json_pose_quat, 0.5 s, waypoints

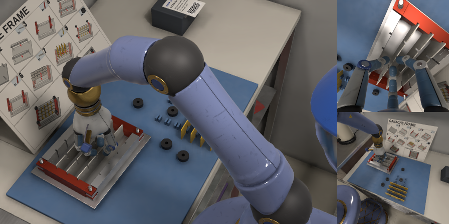R 520 -49 871, -7 2 -100, 100 -5 -7, 18, tips 0 -17 147, 15 8 147, -14 9 146. Base. Camera 6 505 1912, 31 -55 -78, -88 -48 -2
{"arm": {"position": [0.520, -0.049, 0.871], "rotation": [0.033, -0.723, -0.689, 0.018], "gripper": 0.018, "thumb": [0.000, -0.017, 0.147], "index": [0.015, 0.008, 0.147], "middle": [-0.014, 0.009, 0.146]}, "base": [0.000, 0.000, 0.000]}

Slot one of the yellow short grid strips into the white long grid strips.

{"arm": {"position": [0.485, -0.083, 0.901], "gripper": 0.021, "thumb": [0.000, -0.018, 0.146], "index": [0.016, 0.009, 0.147], "middle": [-0.016, 0.010, 0.146]}, "base": [0.000, 0.000, 0.001]}
